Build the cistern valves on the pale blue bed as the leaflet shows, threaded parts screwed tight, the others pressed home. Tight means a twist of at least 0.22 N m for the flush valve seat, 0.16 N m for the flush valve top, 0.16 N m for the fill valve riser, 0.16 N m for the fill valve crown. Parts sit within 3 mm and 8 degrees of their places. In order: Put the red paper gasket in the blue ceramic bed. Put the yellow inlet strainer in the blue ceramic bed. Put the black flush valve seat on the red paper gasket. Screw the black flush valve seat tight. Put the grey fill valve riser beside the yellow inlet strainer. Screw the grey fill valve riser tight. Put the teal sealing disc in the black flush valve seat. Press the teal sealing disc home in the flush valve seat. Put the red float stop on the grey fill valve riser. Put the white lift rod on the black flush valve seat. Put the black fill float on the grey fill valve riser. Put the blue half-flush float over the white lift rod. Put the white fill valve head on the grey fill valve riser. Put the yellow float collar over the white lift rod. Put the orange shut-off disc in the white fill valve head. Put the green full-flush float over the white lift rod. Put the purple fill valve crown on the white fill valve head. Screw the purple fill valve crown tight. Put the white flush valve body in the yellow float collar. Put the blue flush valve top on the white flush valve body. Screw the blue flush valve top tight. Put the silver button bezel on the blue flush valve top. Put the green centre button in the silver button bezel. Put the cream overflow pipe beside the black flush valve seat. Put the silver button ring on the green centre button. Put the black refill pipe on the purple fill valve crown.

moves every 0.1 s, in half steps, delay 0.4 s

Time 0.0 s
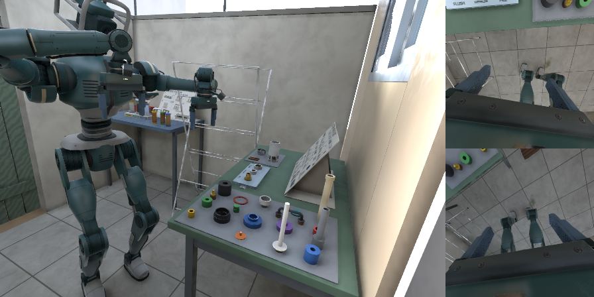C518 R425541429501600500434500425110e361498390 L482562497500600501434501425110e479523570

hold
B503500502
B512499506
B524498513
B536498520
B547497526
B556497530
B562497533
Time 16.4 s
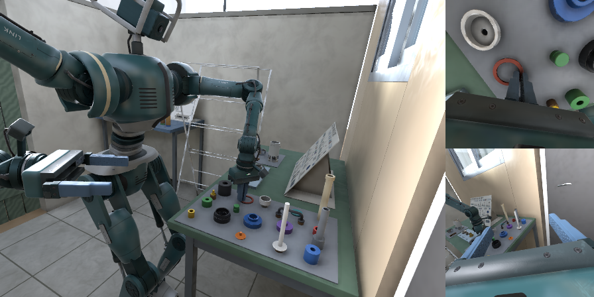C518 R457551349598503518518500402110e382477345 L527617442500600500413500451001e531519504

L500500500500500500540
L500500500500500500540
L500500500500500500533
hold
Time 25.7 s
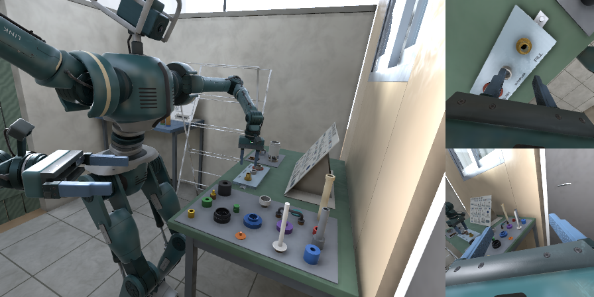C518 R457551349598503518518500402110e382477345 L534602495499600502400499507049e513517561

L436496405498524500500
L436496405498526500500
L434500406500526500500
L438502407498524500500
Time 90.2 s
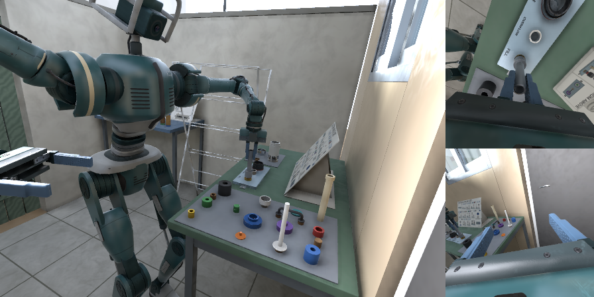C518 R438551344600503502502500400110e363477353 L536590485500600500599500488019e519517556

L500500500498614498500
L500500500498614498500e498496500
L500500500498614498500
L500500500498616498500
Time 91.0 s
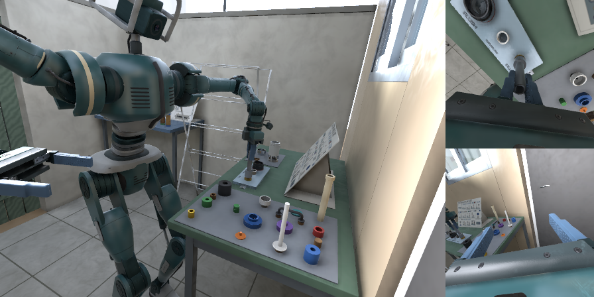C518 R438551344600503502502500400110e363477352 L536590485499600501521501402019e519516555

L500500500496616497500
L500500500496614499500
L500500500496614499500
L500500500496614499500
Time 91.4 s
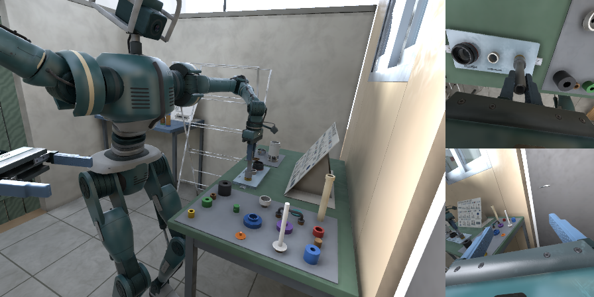C518 R438551344600503502502500400110e363477352 L536590485499600501442501418019e520516555

L500500500496614499500e496496501
L500500500498614500500
L500500500498614500500
L500500500498616500500
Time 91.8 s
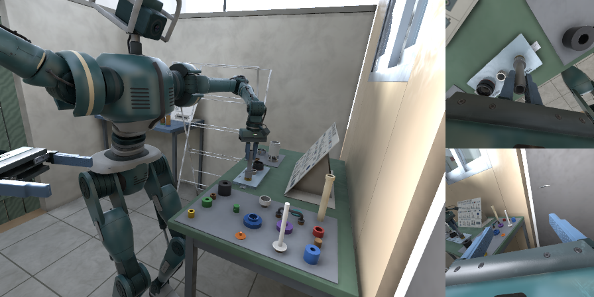C518 R438551344600503502502500400110e363477353 L536590485500600501401500487019e519516555

L500500500498616498500
L500500500498614498500
Re500500502 L500500500498614500500e498496502
L500500500496614497500
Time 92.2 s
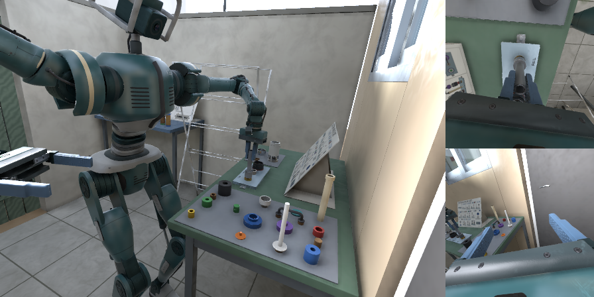C518 R438551344600503502502500400110e363477352 L536591485500600501423499564019e519516555

L500500500496616497500
L500500500496616499500
L500500500496614499500
L500500500496614499500e496496501
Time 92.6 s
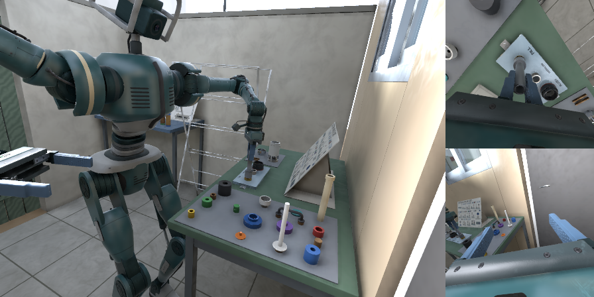C518 R438551344600503502502500400110e363477352 L536591485500600501495499600019e520516555

L500500500496608499500
L500500500496570499500
hold
hold
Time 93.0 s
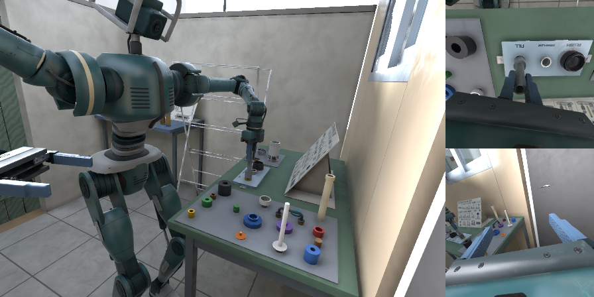C518 R438551344600503502502500400110e363477352 L536591485500600501570499571019e520516555

hold
L500500500498500500510
L500500500498500500509
hold
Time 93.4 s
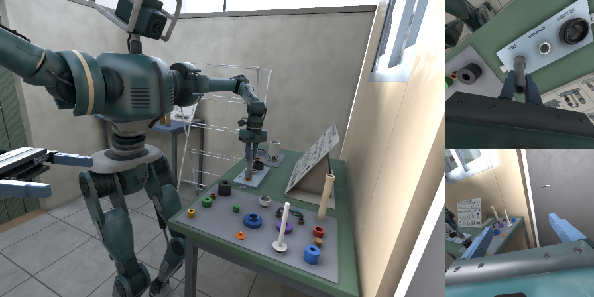C518 R438551344600503502502500400110e363477352 L536591485500600501593500537019e520516555

hold
L498498500498476502500
L500500500500432502500
L500500500500398502500
L500500498502388502500
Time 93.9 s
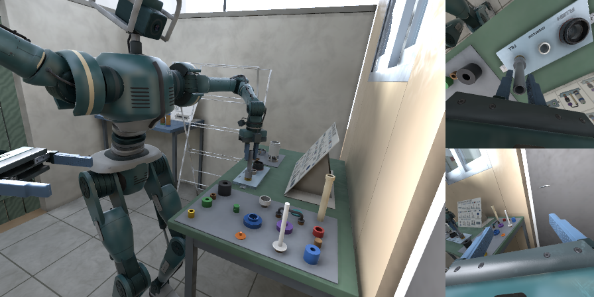C518 R438551344600503502502500400110e363477352 L536591485500600501593500537028e519516555

Re500500502 L500500500502386502500e502496498
L500500500502386500500
L500500498500386500500
L498500500500386502500
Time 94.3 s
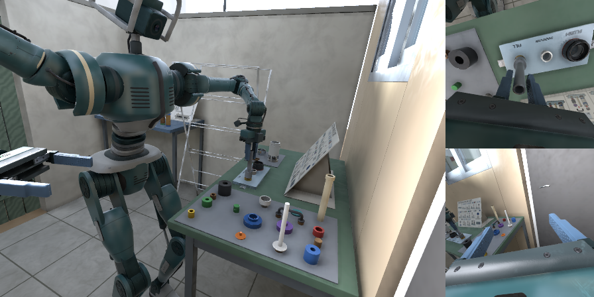C518 R438551344600503502502500400110e363477352 L536591485500600500570500572028e519516556

L500500500500386502500
L500500500502386502500e500498498
L500500500502386502500
L500500500500386502500
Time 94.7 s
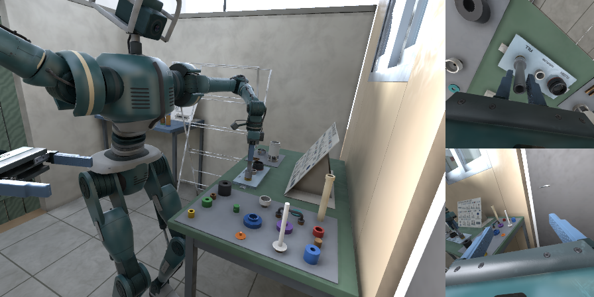C518 R438551344600503502502500400110e363477353 L536591485500600500495500600028e519516555

L500500502500384502500
L500500500502384500500e501496496
L500500500502386502500
L500500498500386502500
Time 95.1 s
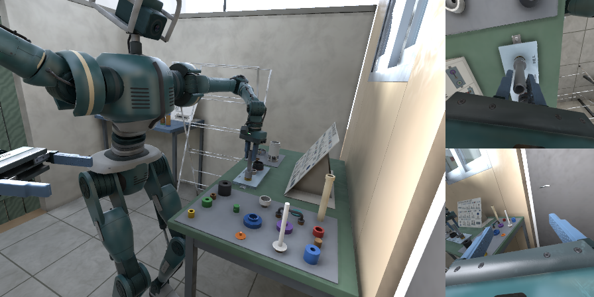C518 R438551344600503502502500400110e363477353 L536590485500600500424500565028e519516556

L500500500500386502500
L500500500502386502500
L500500500502386502500
Re500500502 L500500500500386502500e500496498
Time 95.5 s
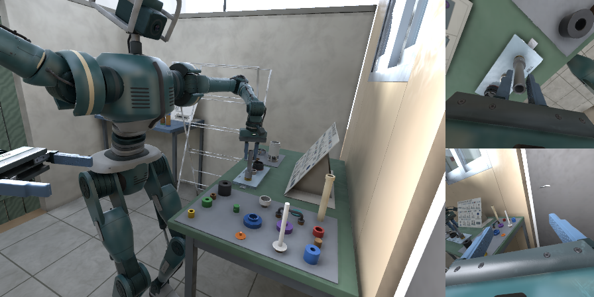C518 R438551344600503502502500400110e363477352 L536590485500600500401500488028e519516556

L500500500500386500500
L500500500500386502500
L500500500502386502500
L500500500502386502500
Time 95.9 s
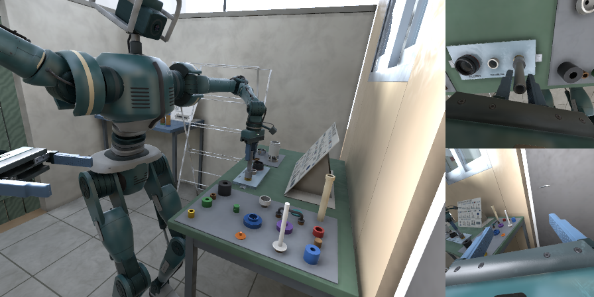C518 R438551344600503502502500400110e363477352 L536591485500600500442500419028e519517556

L500500500500386502500
L500500500500386502500e498498500
L500500500500386500500
L500500500502386500500
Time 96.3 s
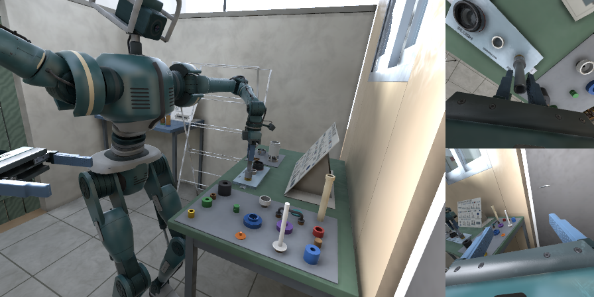C518 R438551344600503502502500400110e363477353 L536591485500600500520500402028e519517556

L500500500500410502500
L500500500500454500500
L500500500500486500500
hold
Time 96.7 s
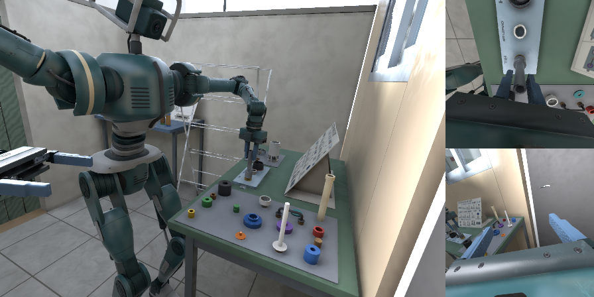C518 R438550344600503502502500400110e363477352 L536590485500600500585500447028e519517556

L500500500500500500472
hold
hold
hold
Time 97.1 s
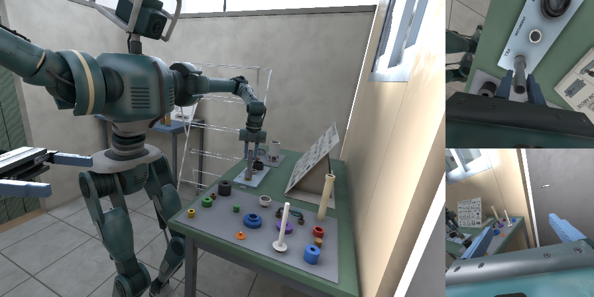C518 R438551344600503502502500400110e363477352 L536591485500600500599500486028e519517556

L500500500500526500500
L500500500500570500500
Re500500502 L500500500500602500500e500494498
L500500500498612498500
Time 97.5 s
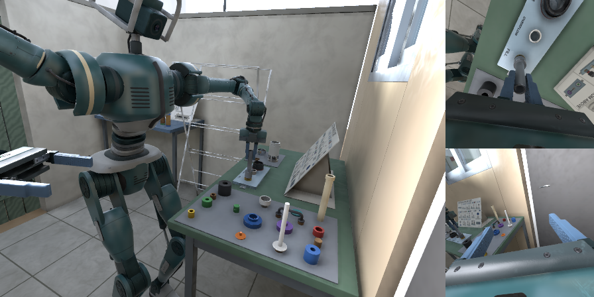C518 R438551344600503502502500400110e363477352 L536591485500600500599500486019e519517556

L500500500498614498500
L500500500498614498500
L500500500498614498500
Re502500500 L500500500498614498500e500496502
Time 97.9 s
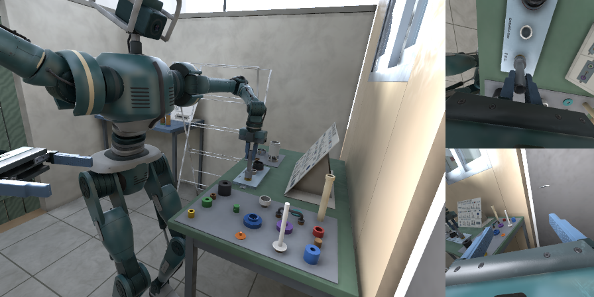C518 R438551344600503502502500400110e363477353 L536591485500600500585500447019e519517556

L500500500496614497500
L500500500496614497500
L500500498496616497500
L500500498496616497500
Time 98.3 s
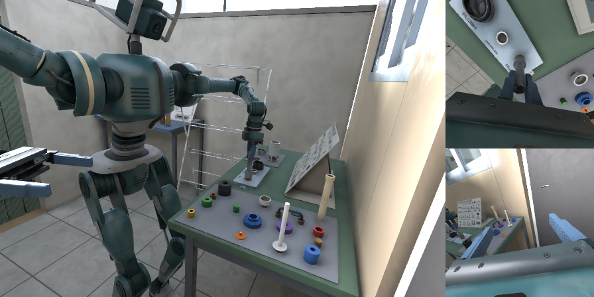C518 R438551344600503502502500400110e363477353 L536591485499600501520501402019e519517555

L500500498496614499500e496496501
L500500500496614499500
L500500500498614500500
L500500498498614500500
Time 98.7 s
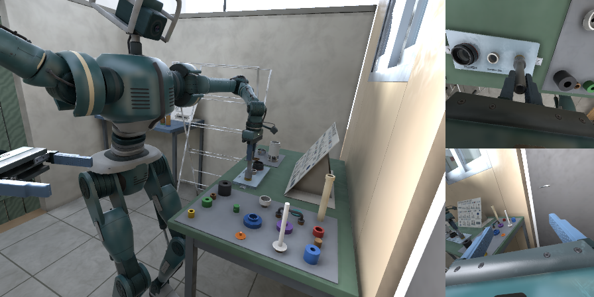C518 R438551344600503502502500400110e363477353 L536591485500600501441501419019e519517555

L500500498498614500500
L500500500498614500500e498496500
L498500500498614500500
L498500500498616500500
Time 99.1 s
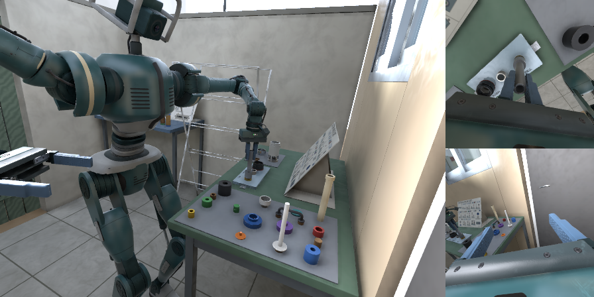C518 R438551344600503502502500400110e363477353 L536591485500600501401500488019e519516555

L500500500496616499500
L500500500496614499500
Re500500502 L498500500498614498500e498494502
L498500500496614497500
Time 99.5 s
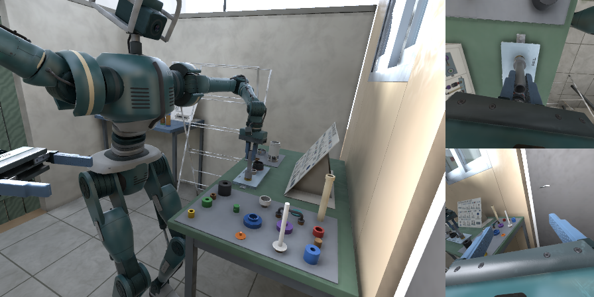C518 R438551344600503502502500400110e363477353 L536591485500600501423499564019e520516555

L500500500496614499500
L500500500498614500500
L498500500496614499500
L498500500496614499500
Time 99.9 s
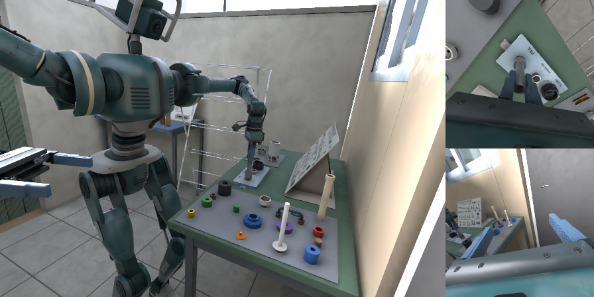C518 R438551344600503502502500400110e363477353 L536591485500600501495499600019e520516555

L498500500498590500500e498498500
L500500500498546500500
L500500500498514500500
hold
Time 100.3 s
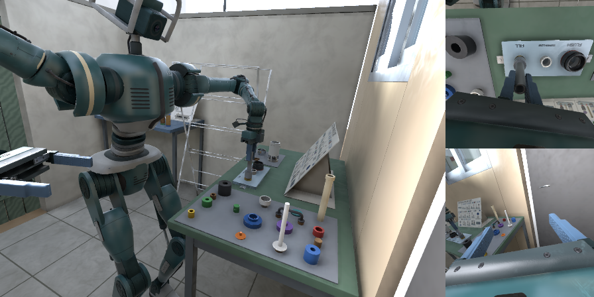C518 R438551344600503502502500400110e363477353 L536591485500600501570499571019e520516555

hold
L500500500498500502510
hold
hold
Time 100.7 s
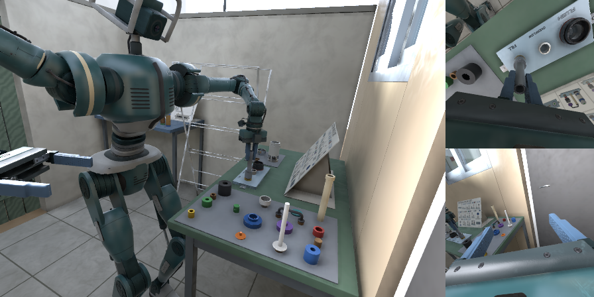C518 R438551344600503502502500400110e363477353 L536591485500600501593500537019e519516555

hold
L500498500500474500500
L500498500500432500500
L500500500502400500500
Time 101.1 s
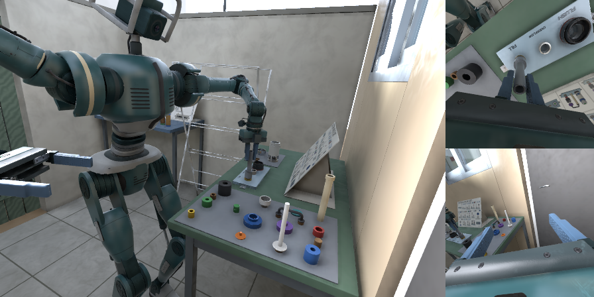C518 R438551344600503502502500400110e363477353 L536591485500600500593500537028e519516555

L500500500502388502500e500496498
L500500498500386502500
L500500498500384502500
L498502500502384502500
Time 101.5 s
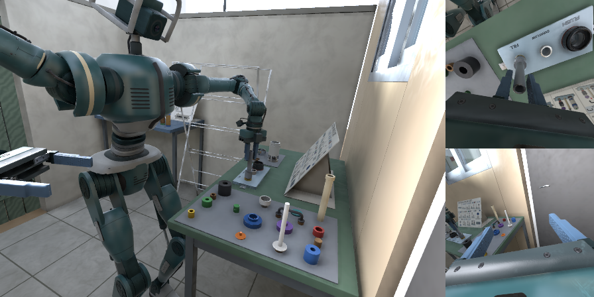C518 R438551344600503502502500400110e363477353 L536591485500600500583500556029e519516556

L500500500502386502500
L500500500502386500500e500496500
L500500500500386500500
L500500500500386502500
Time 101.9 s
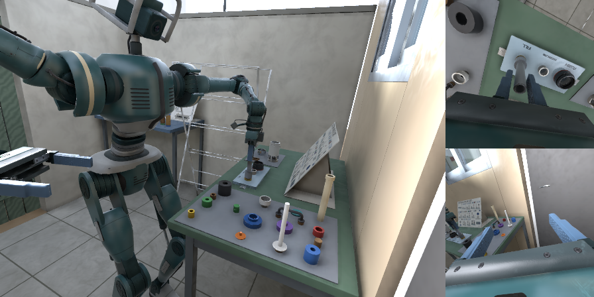C518 R438551344600503502502500400110e363477353 L536591485500600500516501599029e519516556

L500500502500386502500
L500500500502386502500
L500500500502386502500e501496496
L500500498500386502500
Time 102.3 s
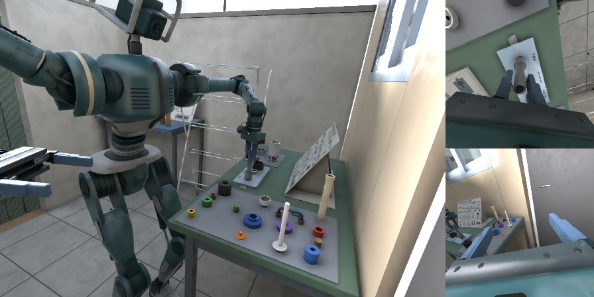C518 R438551344600503502502500400110e363477353 L536591485500600500438500579029e519516555

L500498500500386502500
L500500500500386502500
L500500500502386502500
L500500500502386502500e501498496
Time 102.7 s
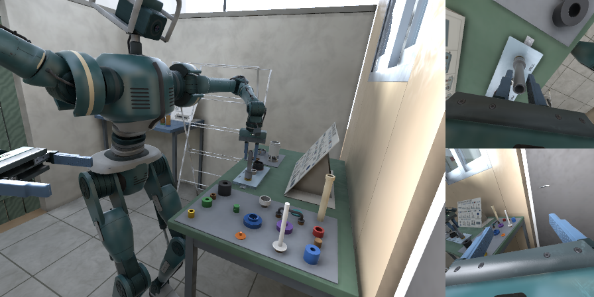C518 R438551344600503502502500400110e363477353 L536591485500600500400500508029e519516555

L500500500500386502500
L500500500500386500500
L500500500500386502500
L500500500502386502500
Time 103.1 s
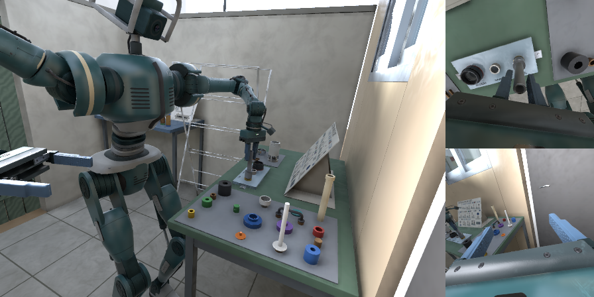C518 R438551344600503502502500400110e363477353 L536591485500600500426500433029e519517556

L500500500502386502500e500496498
L500500500500386502500
L500500500500386500500
L500502500500384502500
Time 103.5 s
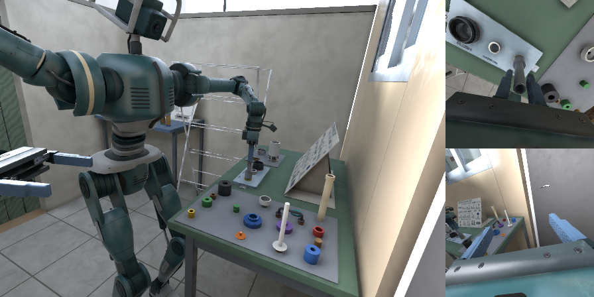C518 R438551344600503502502500400110e363477353 L536591485500600500499500400029e519517556

L500500498500386502500
L500500500502410502500
L500500500502454500500
hold
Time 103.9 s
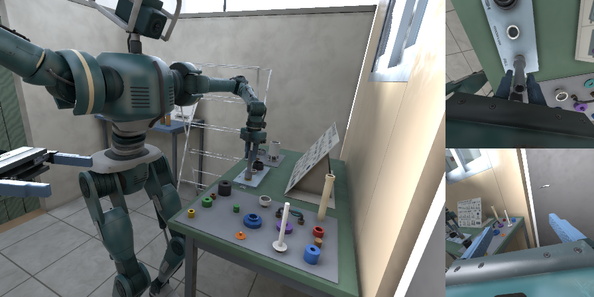C518 R438551344600503502502500400110e363477352 L536591485500600500573500431029e519517556

hold
L500500500500500500471
hold
hold
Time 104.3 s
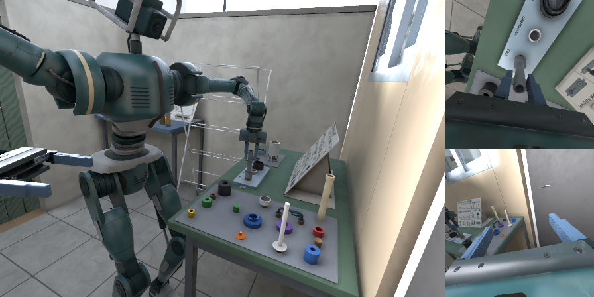C518 R438551344600503502502500400110e363477352 L536591485500600500599500486029e519517556

hold
hold
hold
Re500500502 L500500500500526500500e500492500
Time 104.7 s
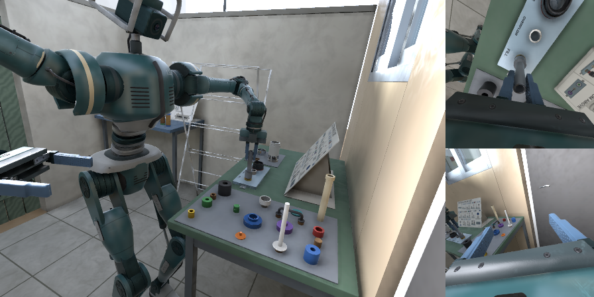C518 R438551344600503502502500400110e363477352 L536591485500600500599500486019e519517556

L500500500498568500500
L500500500498602498500
L500500500498612498500
L500500500498614498500
L500500500498614498500
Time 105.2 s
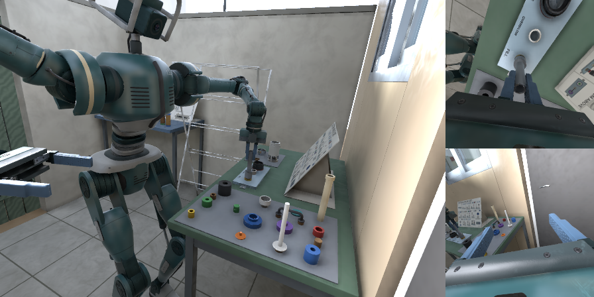C518 R438551344600503502502500400110e363477352 L536591485500600500598500480018e519517555

Re500500502 L502500500498614498500e500494500
L502500498498614498500
L502500498496614497500
L500500498496614497500
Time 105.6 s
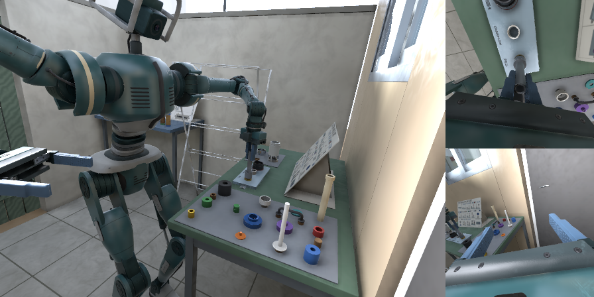C518 R438551344600503502502500400110e362477353 L536591485499600500557501418018e519517555

L500500498496616497500
L500500498495616497500
Re502500500 L500500498495614497500e497496504
L500500498496614499500
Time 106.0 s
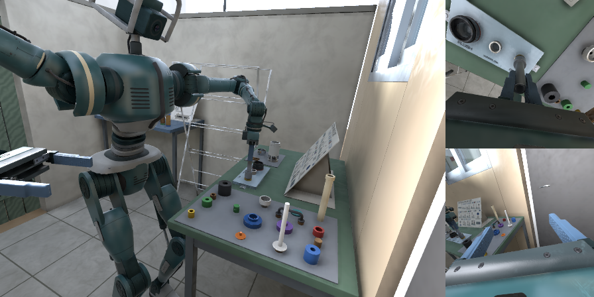C518 R438551344600503502502500400110e362477353 L536591485499600501479501402018e520516555

L500500498496614499500
L500500498496614499500
L500500498496614499500
L498500498496614499500
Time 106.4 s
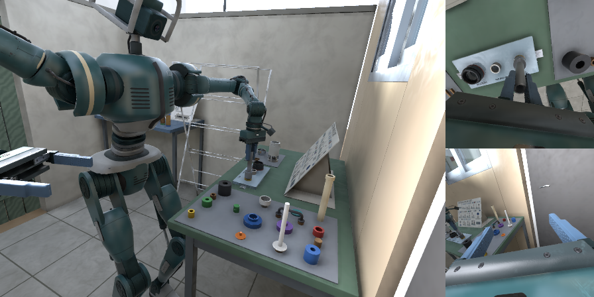C518 R438551344600503502502500400110e363477353 L536591485500600501414501449018e520516555

L498500498498614500500e498496502
L498500498498616500500
L498500498498616500500
L498500498498614500500
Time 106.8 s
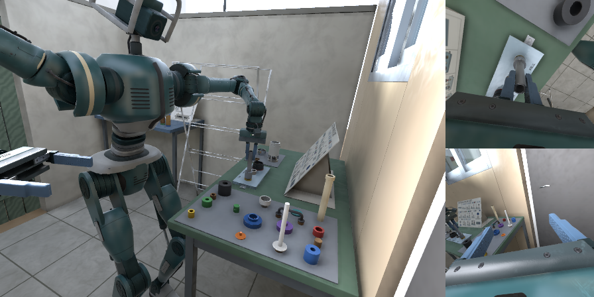C518 R438551344600503502502500400110e363477353 L536591485500600501404500529018e519516555

L498500498496614499500e498496502
L498500498496614499500
L498500498496614499500
L498500500496614499500
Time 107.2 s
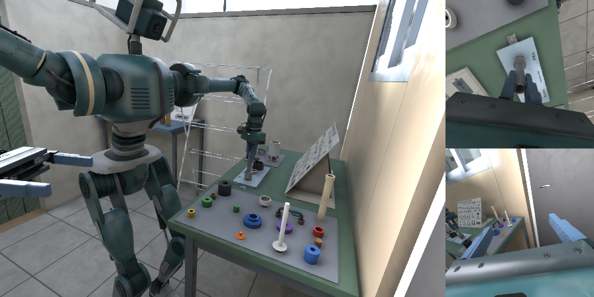C518 R438551344600503502502500400110e363477353 L536591485500600501456499590018e520516555

L498500500496614499500
L498500500496616499500
L498500500496590499500
L500498500496546499500
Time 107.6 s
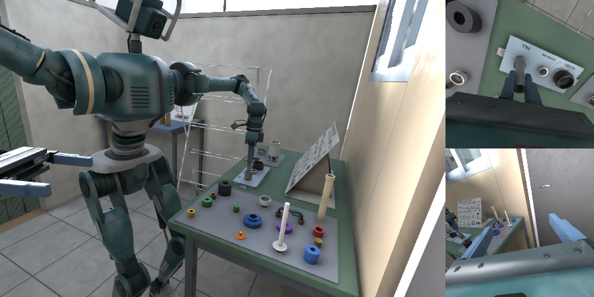C518 R438551344600503502502500400110e362477352 L536591485500600501535499593018e520516555

hold
hold
hold
L500498500498500502510
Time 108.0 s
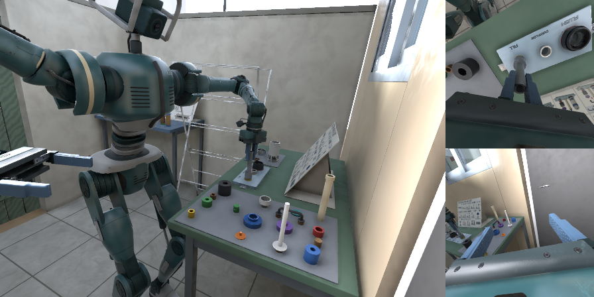C518 R438551344600503502502500400110e362477352 L536591485500600501590499543018e520516555

hold
hold
hold
Re500500502 L500500498498474500500e500494500
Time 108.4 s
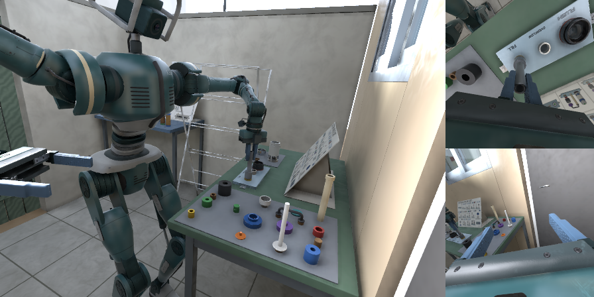C518 R438551344600503502502500400110e362477352 L536591485500600501593499537018e520516555

L500500500500432500500
L498500500500400500500
L498500500500388502500
L500500500500384502500
